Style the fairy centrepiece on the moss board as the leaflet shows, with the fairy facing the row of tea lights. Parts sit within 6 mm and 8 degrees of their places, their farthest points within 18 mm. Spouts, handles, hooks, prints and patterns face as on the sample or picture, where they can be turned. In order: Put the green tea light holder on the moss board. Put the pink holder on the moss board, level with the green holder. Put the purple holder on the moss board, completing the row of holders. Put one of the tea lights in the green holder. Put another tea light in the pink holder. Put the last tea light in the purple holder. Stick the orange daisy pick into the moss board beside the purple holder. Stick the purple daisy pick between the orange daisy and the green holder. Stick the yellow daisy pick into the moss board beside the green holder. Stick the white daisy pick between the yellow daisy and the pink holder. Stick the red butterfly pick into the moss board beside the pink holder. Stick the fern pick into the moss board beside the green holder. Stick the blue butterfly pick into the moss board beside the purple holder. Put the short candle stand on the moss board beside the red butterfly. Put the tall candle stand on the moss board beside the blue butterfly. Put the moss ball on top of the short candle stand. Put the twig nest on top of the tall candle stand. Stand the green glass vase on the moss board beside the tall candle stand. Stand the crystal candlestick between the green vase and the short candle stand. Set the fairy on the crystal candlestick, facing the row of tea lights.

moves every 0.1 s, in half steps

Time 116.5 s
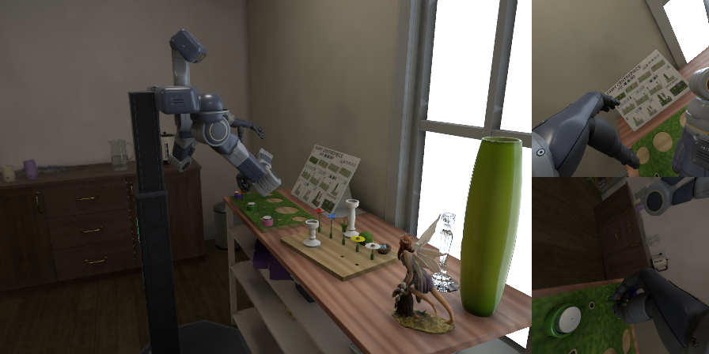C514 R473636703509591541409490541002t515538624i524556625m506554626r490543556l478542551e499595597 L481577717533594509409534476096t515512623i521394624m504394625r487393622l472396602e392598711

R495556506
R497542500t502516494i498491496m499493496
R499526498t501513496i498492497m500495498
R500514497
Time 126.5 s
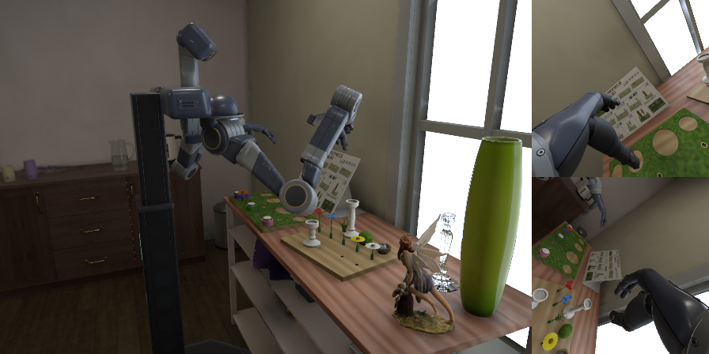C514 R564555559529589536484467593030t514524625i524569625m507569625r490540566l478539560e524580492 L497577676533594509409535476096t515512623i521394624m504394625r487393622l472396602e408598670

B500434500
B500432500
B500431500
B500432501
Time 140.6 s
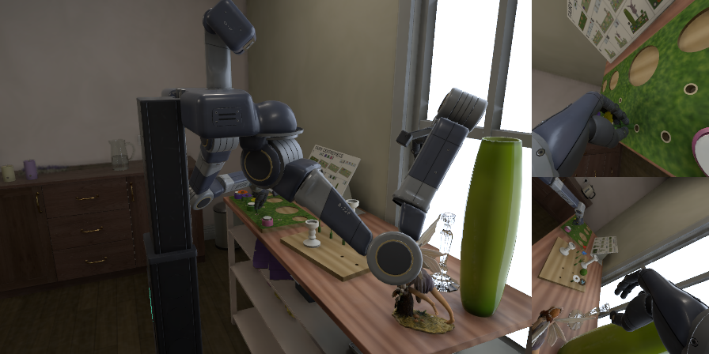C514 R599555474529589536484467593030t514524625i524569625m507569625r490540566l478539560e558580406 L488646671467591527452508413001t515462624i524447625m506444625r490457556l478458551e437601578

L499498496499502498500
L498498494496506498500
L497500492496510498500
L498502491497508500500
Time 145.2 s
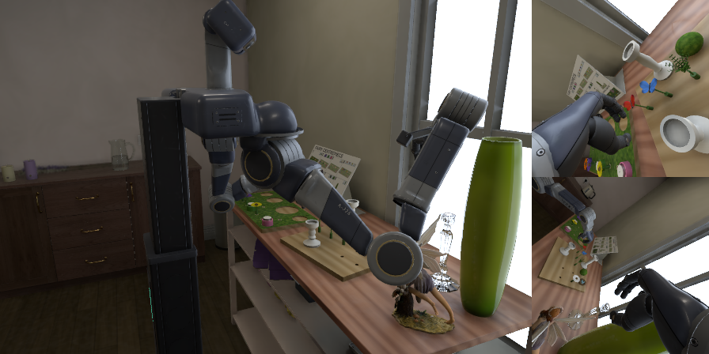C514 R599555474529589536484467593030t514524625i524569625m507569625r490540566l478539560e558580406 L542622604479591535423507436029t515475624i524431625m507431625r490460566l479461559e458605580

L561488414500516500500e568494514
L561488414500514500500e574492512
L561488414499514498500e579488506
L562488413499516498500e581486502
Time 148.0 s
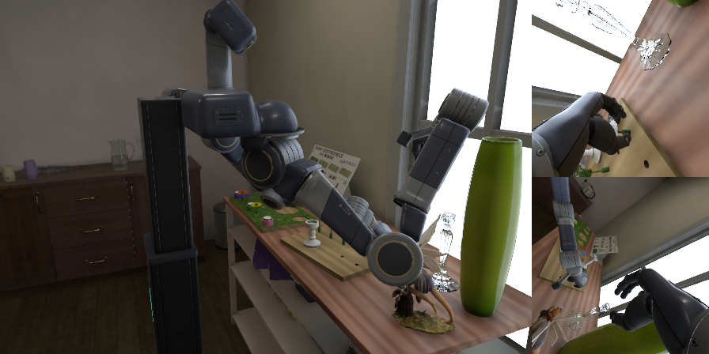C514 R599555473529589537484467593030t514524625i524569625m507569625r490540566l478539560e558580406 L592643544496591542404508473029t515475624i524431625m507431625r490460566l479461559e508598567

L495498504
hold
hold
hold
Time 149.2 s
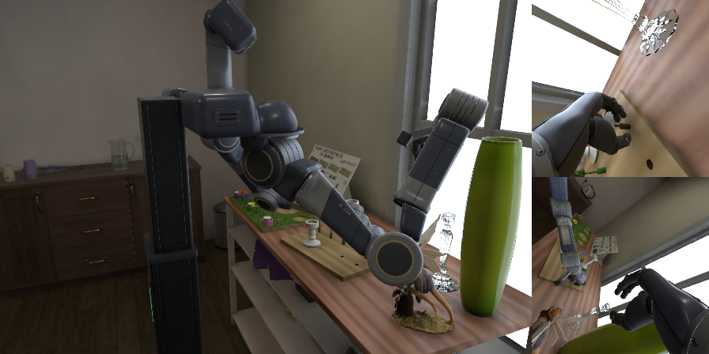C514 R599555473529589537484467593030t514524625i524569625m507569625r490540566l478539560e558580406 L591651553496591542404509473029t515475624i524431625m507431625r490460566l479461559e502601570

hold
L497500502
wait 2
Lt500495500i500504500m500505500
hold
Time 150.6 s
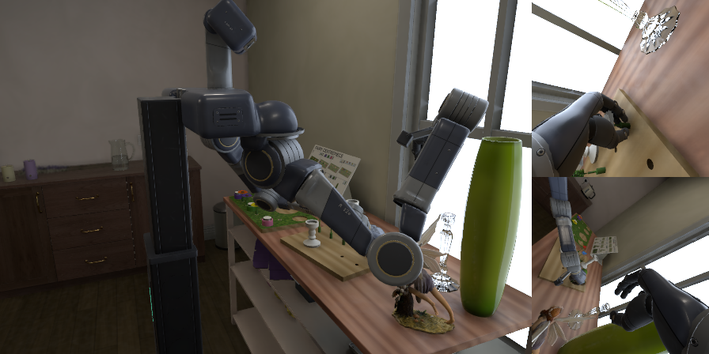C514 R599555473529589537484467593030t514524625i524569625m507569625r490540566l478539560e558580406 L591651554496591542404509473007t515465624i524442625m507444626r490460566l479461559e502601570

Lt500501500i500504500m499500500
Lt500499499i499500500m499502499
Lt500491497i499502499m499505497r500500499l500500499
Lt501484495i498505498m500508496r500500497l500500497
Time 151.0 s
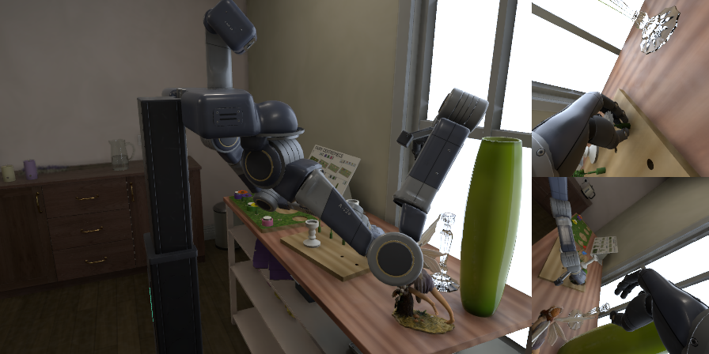C514 R599555473529589537484467593030t514524625i524569625m507569625r490540566l478539560e558580406 L591651554496591542404509473005t515465624i524443625m506445625r490460566l479461559e502601570

L497494500t501486496m500507497l501500497
L498484501r500500497
L498470501i499506498r500500497l501499497e509490508
L497460502e511488512
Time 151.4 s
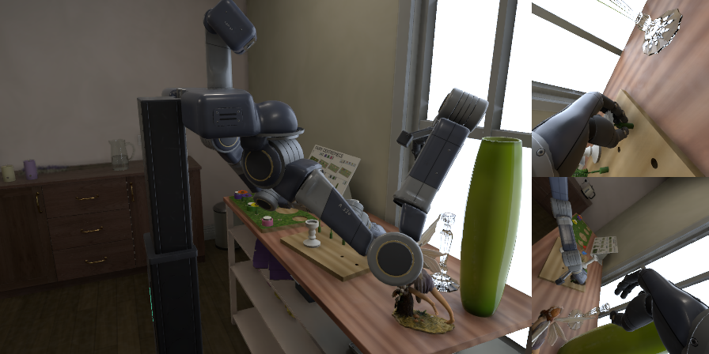C514 R599555473529589537484467593030t514524625i524569625m507569625r490540566l478539560e558580406 L591648554496590542404509473003t515463624i523443625m506445625r491460562l480461556e502600571

L495446504r499500497
L490432507r499500497l500500498
L484422515500498500500
L472416529500496500500t500487495r500499497l500500498
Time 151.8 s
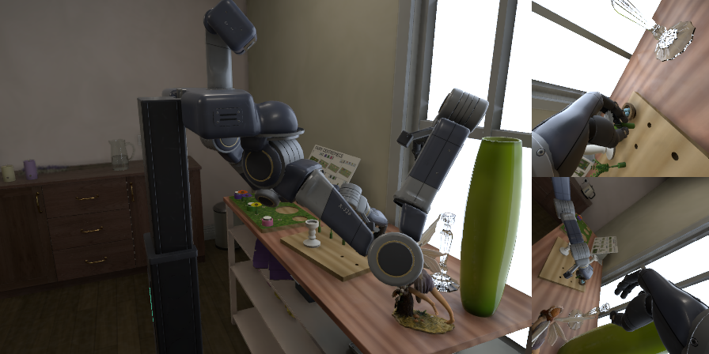C514 R599555473528589537484467593030t514524625i524569625m507569625r490540566l478539560e558580406 L589634556496591542404509472003t516463624i524443625m506445625r490460559l479460553e503598574

L460420543500490500500t501486495i499507497m499508496l500499498e488488531
L446434555501484502500t501484494
L438450564501480502500t501483494i498508497m499509496r500499499l500499499
L433466570500478500500r500499499l500499499
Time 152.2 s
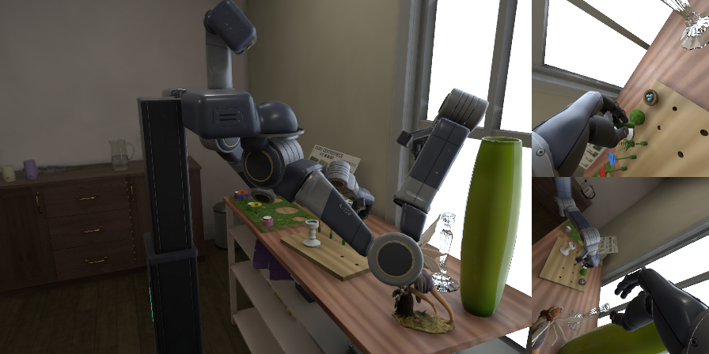C514 R599555473528589537484467593030t514524625i524569625m507569625r490540566l478539560e558580406 L578619567492590542408509462002t516462624i524444625m506446625r490459557l479459551e497597580

L431480574500476500500
L426490575500474500500r499498499e446512518
L426496575501474502500e444510515
L428498574501474502500e443512508
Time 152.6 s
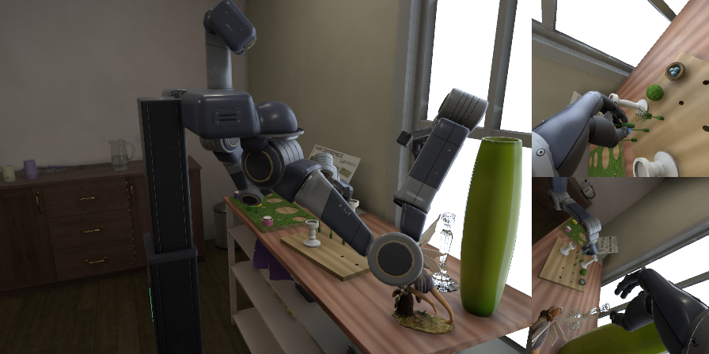C514 R599555473529589537484467593030t514524625i524569625m507569625r490540566l478539560e558580406 L562616583484591539417509446002t516462624i523443625m505447625r490457556l478459551e484601584

L428498574500474500500e442512503
L428500577500474500500
L428500577500476500500
L428498574501476502500
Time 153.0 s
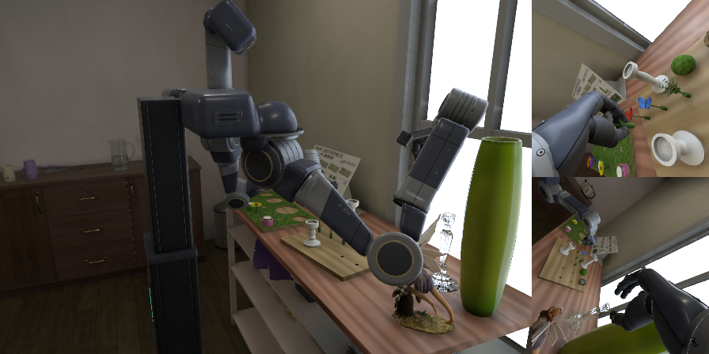C514 R599555474528589537484467593030t514524625i524569625m507569625r490540566l478539560e558580406 L547616600478591535429509431002t516462624i523443625m505447625r490457556l478459551e470604583

L428498574501474502500e452504496
L428500574500474500500t500484493i498509496m500507496e453502498
L428500574500476500500e456502495
L428498577500476500500e461500494
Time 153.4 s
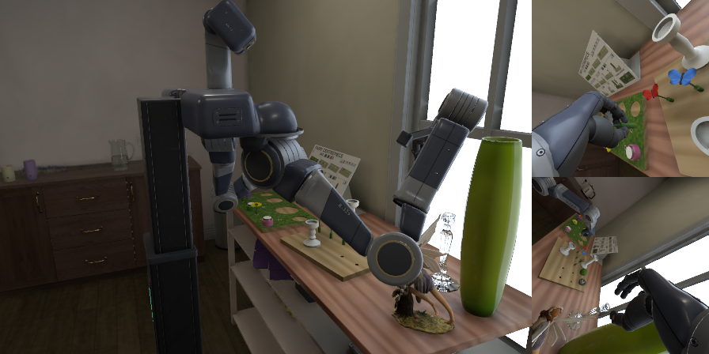C514 R599555474529589537484467593030t514524625i524569625m507569625r490540566l478539560e558581406 L531616616471591530443509418002t515463624i523444625m506447625r490457556l478459551e459605582

L428498577500474500500e466498495
L428500574500474500500e470498497
L428504574501476502500t499486496i499507498m500505498e473498498
L426508575501476502500t499488496i499506498e474496499
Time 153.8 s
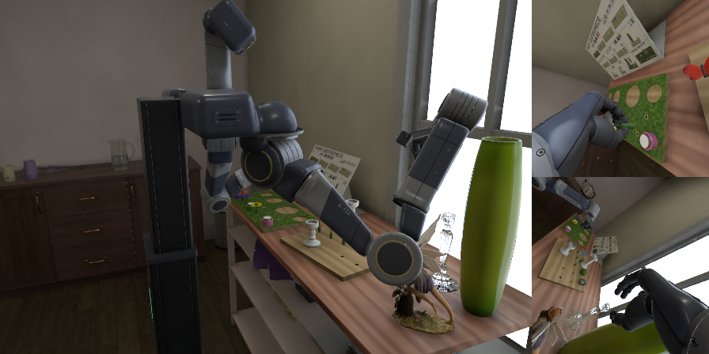C514 R599555474529589536484467593030t514524625i524569625m507569625r490540566l478539560e558581406 L515617633465591524460509409002t515463624i523444625m506447625r490457556l478459551e452605580

L430518573500476500500e478496497
L432532569502476499500t499489496m500505498e481500492
L438550561502478499500t499487495m500506497e484504485
L447568552500484500500t500485495i499508497e488508481
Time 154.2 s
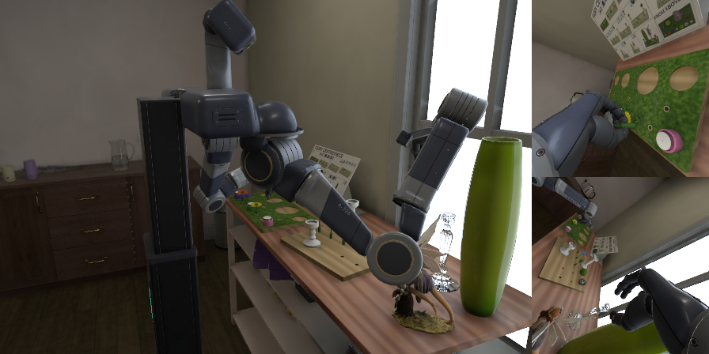C514 R599555474529589536484467593030t514524625i524569625m507569625r490540566l478539560e558580406 L500624648462591517477509403003t515463624i523444625m506446625r490457556l478459551e447605578

L462574539500490500500t500483494m500507496e493512478
L477572522e498512477
L488562511503498500500i498508497e500510480
L495548504e502508486
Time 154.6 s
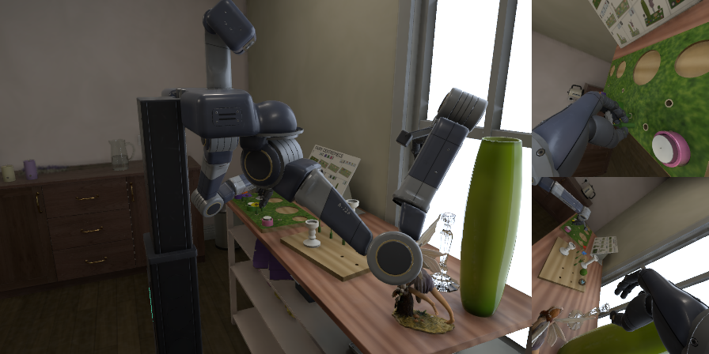C514 R599555474529589536484467593030t514524625i524569625m507569625r490540566l478539560e558580406 L494640654461591515482509402002t515462624i524444625m507446625r490457556l478459551e447607574

L497532500t500487495i498507497m499506497
L497518500t499489497i498506498m499505498
L499508498
hold
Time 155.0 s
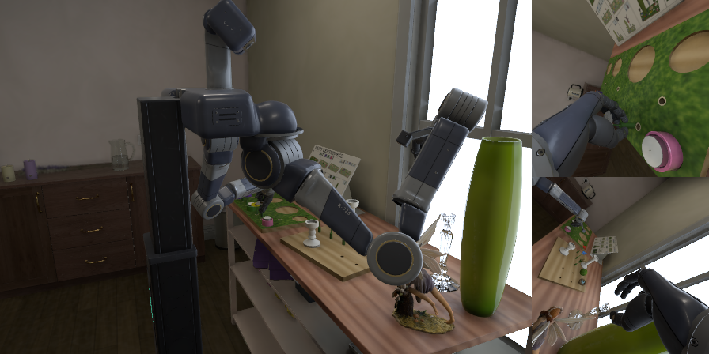C514 R599555474529589536484467593030t514524625i524569625m507569625r490540566l478539560e558580406 L494645654461591516482509402003t515463624i524444625m506446625r490457556l478459551e447608572

Lt500489496
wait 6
L499500498
hold
hold
L499498498
hold
L500502497497502502500
L502508496494504505500
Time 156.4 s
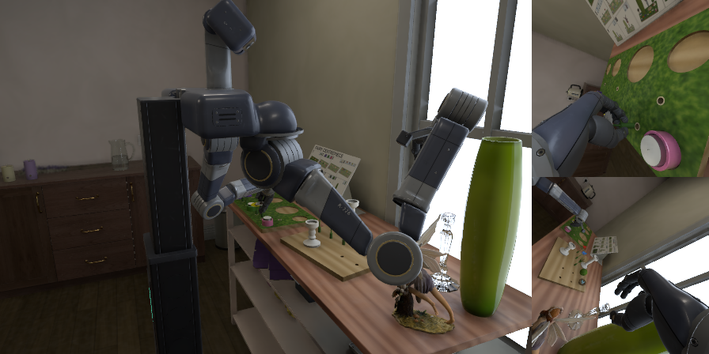C514 R599555474529589536484467593030t514524625i524569625m507569625r490540566l478539560e558580406 L494645654460590515481508402003t515463624i524444625m506446626r490457556l478459551e447608572

L500510497492504503500
L499508498
L497504500500500500500
L497504500
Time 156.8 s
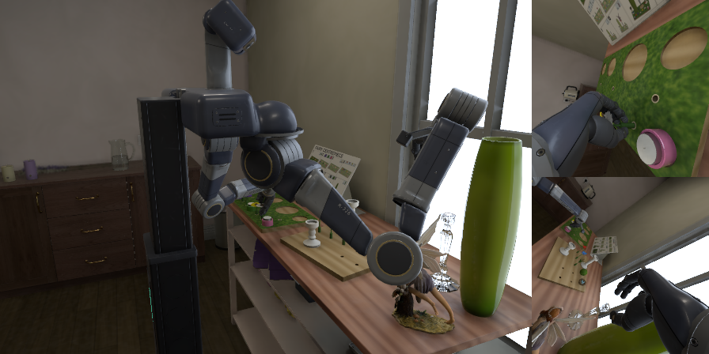C514 R599555474529589536484467593030t514524625i524569625m507569625r490540566l478539560e558580406 L494647654459590513480505402003t515463624i524444625m506446626r490457556l478459551e447608573

L497504500
hold
L497502500
L497504500
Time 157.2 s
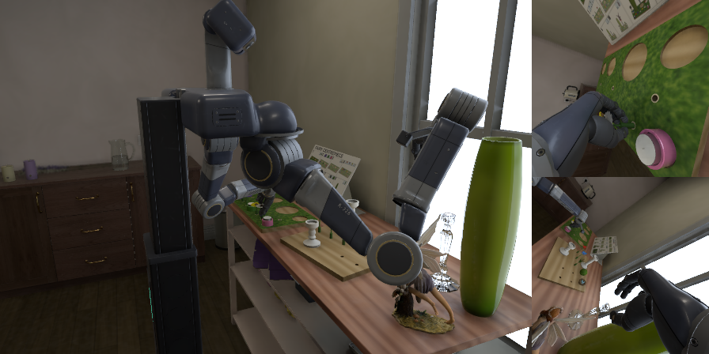C514 R599555474529589536484467593030t514524625i524569625m507569625r490540566l478539560e558580406 L494647654459590513480505402003t515463624i524444625m506446626r490457556l478459551e447608573

L499506498t500488496m500506497
L499508498t501486495i498508497m500507496
L499510498t501484494m500508496
L499514498t502483494i498508497
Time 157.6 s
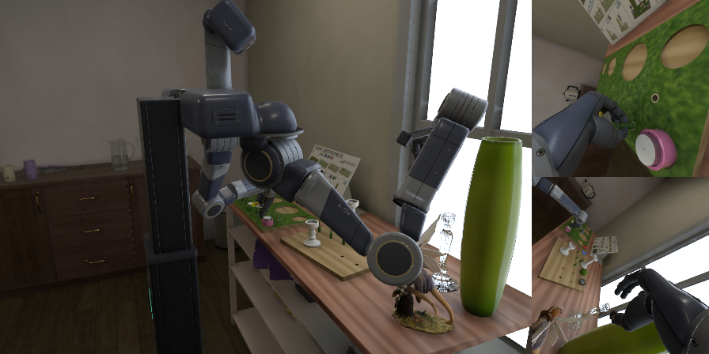C514 R599555473529589537484467593030t514524625i524569625m507569625r490540566l478539560e558580406 L494648654459590514480505402002t514463624i523444625m507446625r490457556l478459551e447608573

L499518498
L498500501500500500500
L499500498
hold
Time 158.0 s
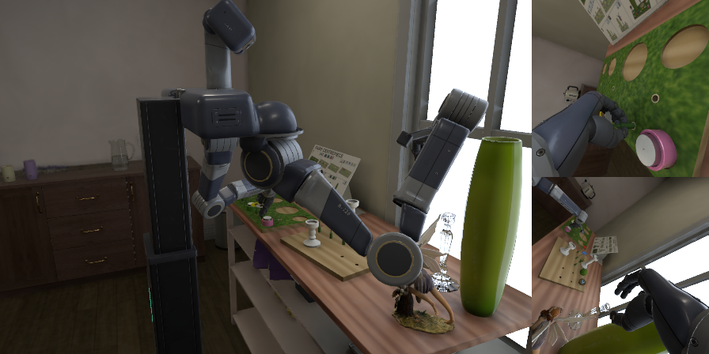C514 R599555473529589537484467593030t514524625i524569625m507569625r490540566l478539560e558581406 L494648654458590514480506402002t514463624i523444625m507446625r490457556l478459551e448608573

hold
hold
hold
L499502498
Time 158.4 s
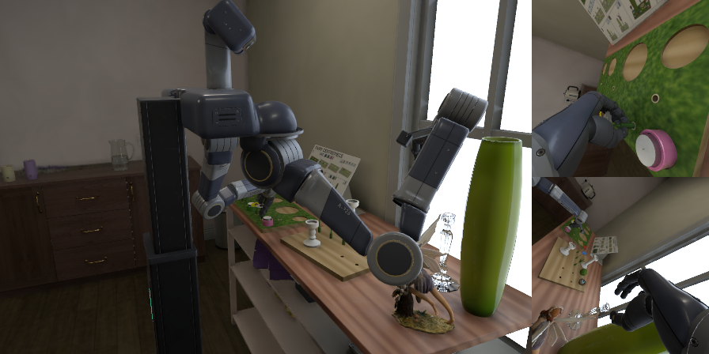C514 R599555474529589536484467593030t514524625i524569625m507569625r490540566l478539560e558580406 L494648654459590514480506402002t514463624i523444625m507446625r490457556l478459551e448608573

L499502496
L499500496504500505500
L499500496
hold
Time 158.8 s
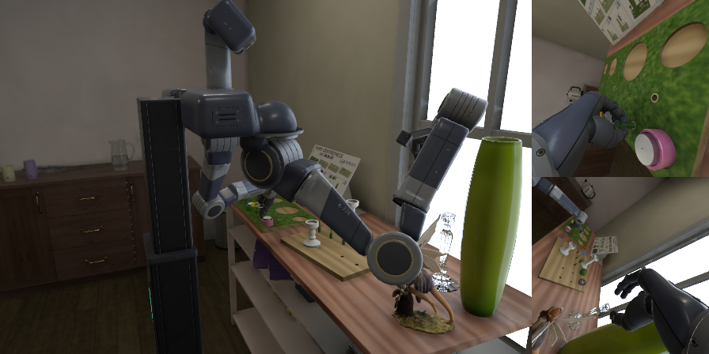C514 R599555474529589536484467593030t514524625i524569625m507569625r490540566l478539560e558580406 L494648654457589515480507402002t514462624i523444625m507446626r490457556l478459551e448608572

Lt502486495m499507496
Lt503484494i499509496m499508495
L499502498
L499504498m499508496
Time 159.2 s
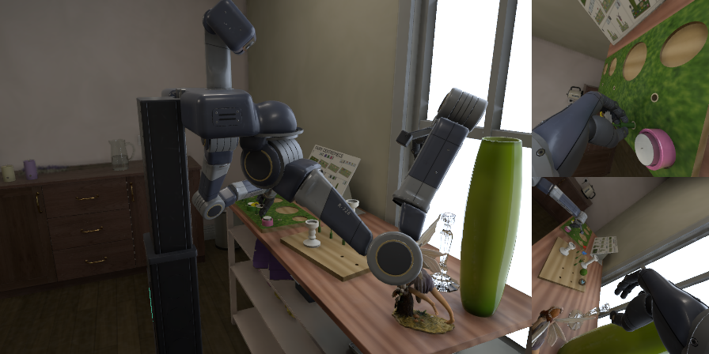C514 R599555474529589536484467593030t514524625i524569625m507569625r490540566l478539560e558580406 L494648654457589515480507402002t515462624i524444624m507446625r490457556l478459551e448608572

L499506498t502484494
hold
L500508497
L499510496
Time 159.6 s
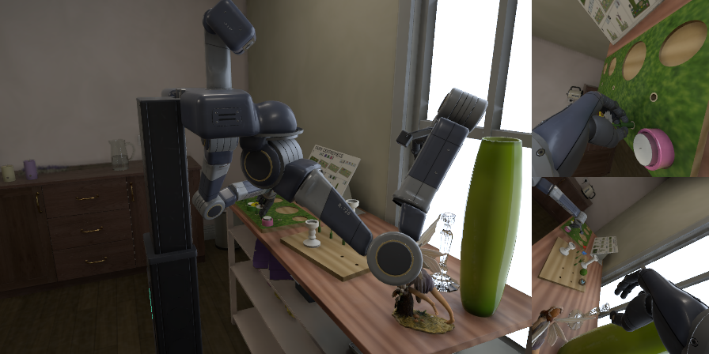C514 R599555474529589536484467593030t514524625i524569625m507569625r490540566l478539560e558580406 L494649654456589515480507402002t515462624i524444624m506446625r490457556l478459551e448608572

L499510498
L500510497500500500500
L500510497
L500512497
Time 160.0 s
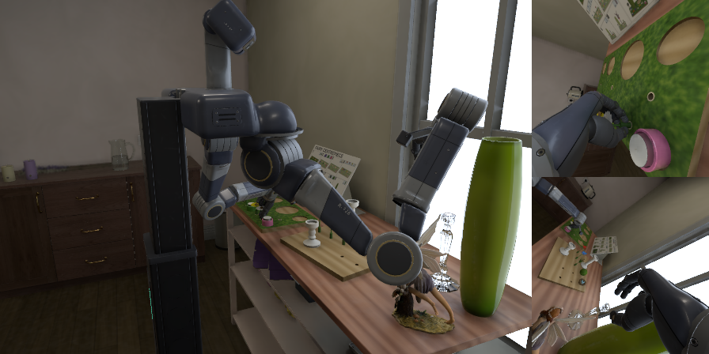C514 R599555474529589536484467593030t514524625i524569625m507569625r490540566l478539560e558580406 L494650654456588516480507402002t515462624i524444624m506446625r490457556l478459551e448609572

L500514497
L500512497
L499510496
hold
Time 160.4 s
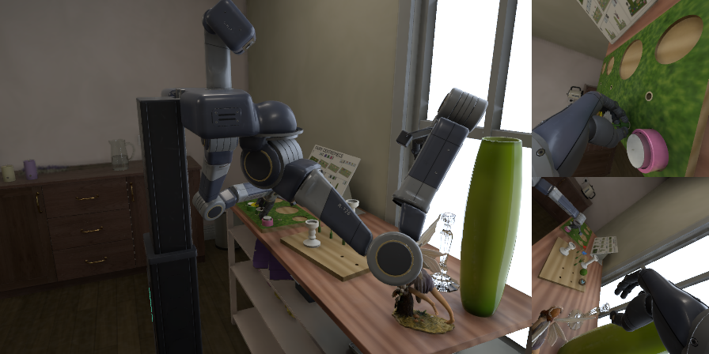C514 R599555473529589537484467593030t514524625i524569625m507569625r490540566l478539560e558580406 L494651654456588516480508402002t515462624i524444624m506446625r490457556l478459551e448609571

hold
Lt502485494i498508497
L499506496t501493498i499504499m500504498
L501502494t500501500i500499500m500499500
L510494493t500502500i500498500m500498500
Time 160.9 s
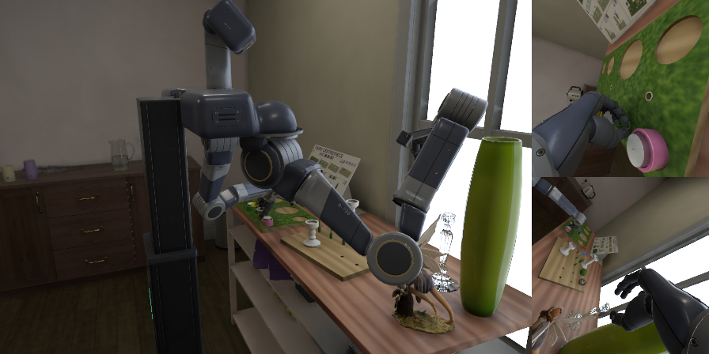C514 R599555474529589536484467593030t514524625i524569625m507569625r490540566l478539560e558580406 L494651654456588516480507402004t515463624i524442625m506444626r490457556l478459551e448609571

L522484489t500503500i500497500m500498500
L535472484t500504500i500497500m500498499
L548462477499502498500t500509500i500491500m500493497r500502502l500501502
L555456474494508495500t500510500i500491500m500490498r500501504l500502505
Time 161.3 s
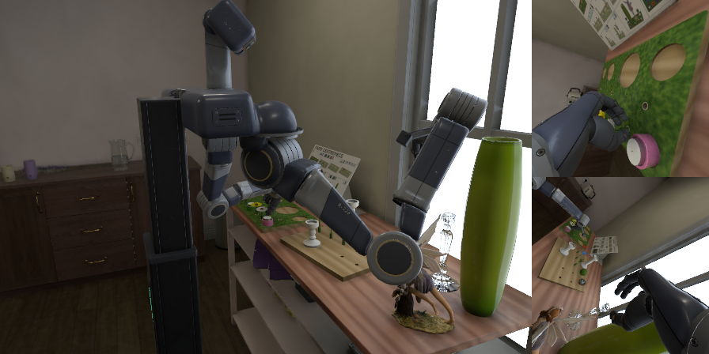C514 R599555474529589536484467593030t514524625i524569625m507569625r490540566l478539560e558580406 L503645650457589515479506403017t515469624i524437625m506437625r490458557l478459551e451608574

L558458474490514490500r500502507l500501504e512486529
L549472478485520486500i500497501m500496501l501501506
L536484485481524482500r500500504
L532490486480524480500r500500502l501501504
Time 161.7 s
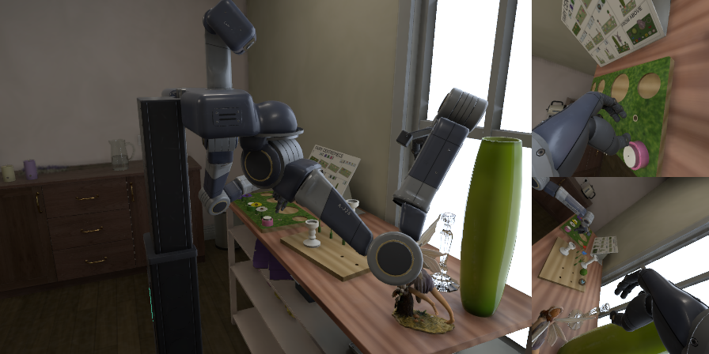C514 R599555474529589536484467593030t514524625i524569625m507569625r490540566l478539560e558580406 L514640645470595510464498407029t515475624i524432625m506431625r490459563l478461558e452606578

L532490486481524482500r500500502
L532492486481524482500
L532494486480526480500r500500502
L532496486480526480500r500501501
